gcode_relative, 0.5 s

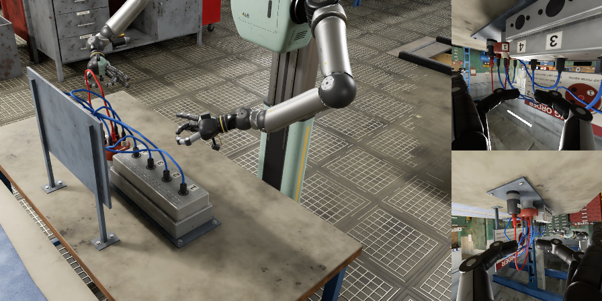R 536 -440 1036, 37 83 -41, -91 40 0, 26, tips 0 -23 129, 23 102 129, 0 21 131, -23 102 129. L 537 59 1046, 74 -60 -30, 63 77 1, 21, tips 0 20 129, 23 -102 130, 0 -18 131, -23 -102 129. Base. Camera 1306 1122 1838, -58 -61 -54, -75 66 5

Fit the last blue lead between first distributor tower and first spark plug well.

T1 G91 G1 X0.0 Y0.0 Z0.0 A0.0 B0.0 C0.0 S26.6
T2 G91 G1 X-28.6 Y111.2 Z0.1 A1.3 B2.0 C-3.0 S21.1
T2 M100 (index) 0.0 -1.0 -1.1
